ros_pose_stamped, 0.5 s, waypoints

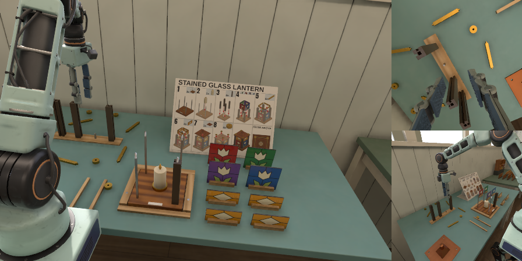R 562 125 227, 0 0 -100, -97 23 0, 46. Base. Camera -325 -319 657, 86 2 -51, 7 -99 8
pose: {position: {x: 0.5619, y: 0.1247, z: 0.2265}, orientation: {x: 0.622, y: -0.783, z: -0.001, w: 0.002}}
gripper: {position: 0.0458}
base: {forward: 0.0000, left: 0.0000, turn_left: 0.000}

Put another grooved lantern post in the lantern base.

pose: {position: {x: 0.6101, y: 0.1924, z: 0.2166}, orientation: {x: 0.708, y: -0.706, z: 0.002, w: -0.003}}
base: {forward: -0.0001, left: -0.0002, turn_left: 0.000}
